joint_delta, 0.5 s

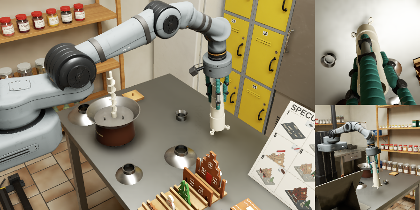R joints 12 -12 69 49 -17 62 -37, 764 -34 1055, 16 0 -99, 34 -94 5, 44. Torso joints 977. Base. Camera -31 -774 1748, 47 68 -56, 82 -57 1

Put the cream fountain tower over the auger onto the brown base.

R536402268733492508602491 B500500500
